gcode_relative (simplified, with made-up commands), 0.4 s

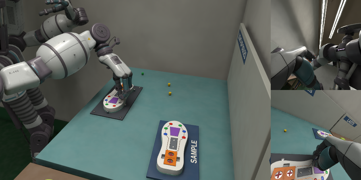R 487 -356 57, 1 -2 -100, 54 -84 2, 0, tips 21 47 153, 34 67 155, 8 68 154. L 163 39 345, -87 -49 0, -40 72 -57, 119, tips 21 13 152, 30 -130 154, 6 -130 154. Base. Camera 395 -1182 525, 16 86 -48, 99 -17 1

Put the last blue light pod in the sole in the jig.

T1 G91 G1 X-0.9 Y1.0 Z-1.7
T1 M100 (thumb) 0.1 -1.6 0.2
T1 M100 (middle) 1.1 0.5 0.7
